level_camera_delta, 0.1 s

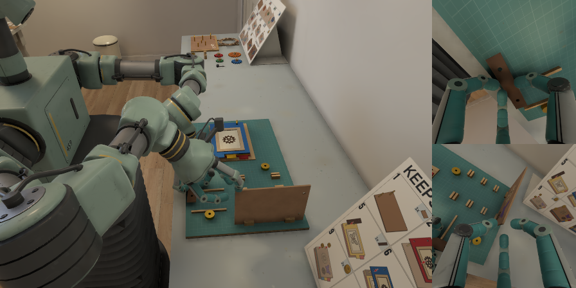R 18 483 464, 65 76 5, 7 0 -100, 27, tips 0 -22 147, 18 11 146, -18 11 147. L -88 611 590, 1 99 -10, 100 0 7, 22, tips 0 27 133, 15 -9 133, -8 -8 134. Base. Camera 626, -1 62 79, 100 2 0

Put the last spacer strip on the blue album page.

R500500500500500500501t500500499i501500500m500500500 L501502501500500500498t500505501i499501499m503505497 B500500500
